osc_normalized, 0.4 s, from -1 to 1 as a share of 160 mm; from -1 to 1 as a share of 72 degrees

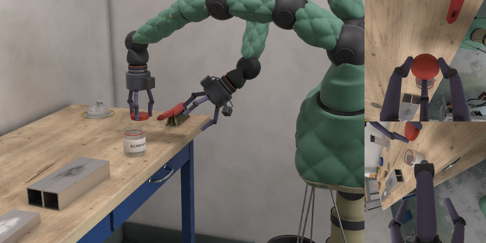R 509 145 121, 71 29 -64, 3 -92 -39, 102. L 697 123 108, 1 0 -100, -76 -66 0, 59. Camera -55 1645 580, 35 -89 -28, -93 -36 -2

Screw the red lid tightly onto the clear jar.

[-0.001, 0.002, 0.000, 0.000, 0.000, 0.000, -1.00, -0.086, 0.398, 0.055, -0.003, 0.001, 0.070, 0.02]
